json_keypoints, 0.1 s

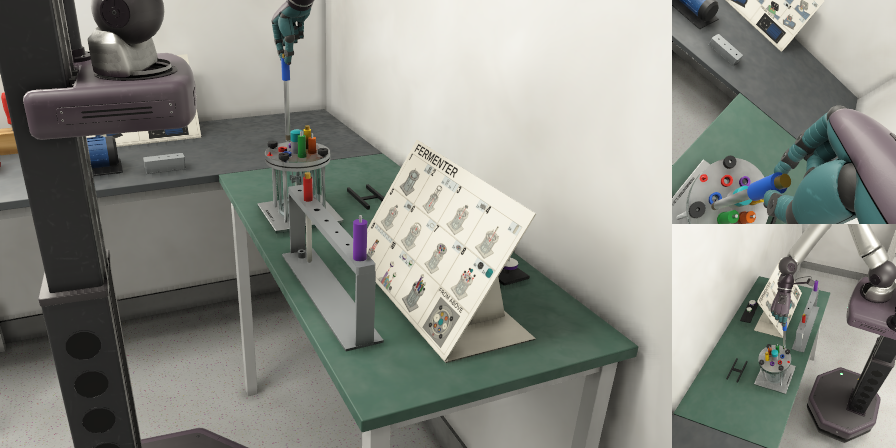R 387 290 420, -1 0 -100, -16 99 0, 6, tips 15 31 124, 16 60 125, 7 45 62, -10 42 56, -22 42 51. Base. Camera 75 -1169 711, 26 86 -43, 96 -28 0
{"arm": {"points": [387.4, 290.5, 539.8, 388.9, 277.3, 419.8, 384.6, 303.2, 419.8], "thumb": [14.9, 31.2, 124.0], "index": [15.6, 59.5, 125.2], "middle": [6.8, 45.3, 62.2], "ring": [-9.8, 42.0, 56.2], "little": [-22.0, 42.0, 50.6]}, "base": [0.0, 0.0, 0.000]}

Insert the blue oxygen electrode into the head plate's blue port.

{"arm": {"points": [387.4, 311.9, 520.3, 389.2, 302.2, 400.2, 385.6, 321.9, 400.3], "thumb": [16.0, 45.4, 119.6], "index": [17.6, 45.7, 120.2], "middle": [6.8, 44.8, 62.9], "ring": [-9.9, 42.1, 56.1], "little": [-21.7, 42.1, 50.4]}, "base": [0.0, 0.1, 0.000]}
